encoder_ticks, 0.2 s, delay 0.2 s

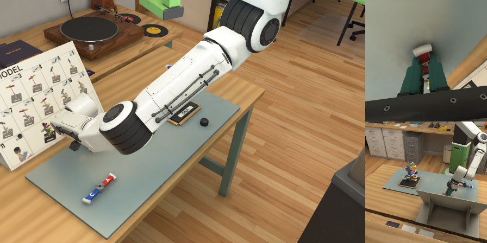R joints -94 61 116 78 -82 -50 57, 689 251 810, 24 -24 -94, 70 72 0, 15. Torso joints 563. Base. Camera -176 612 1683, 58 -51 -63, -59 -80 10
976,2744,3363,2941,1112,1481,2698,15,563,0,0,2048

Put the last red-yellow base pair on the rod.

992,2779,3354,2996,1124,1472,2609,0,563,0,0,2048
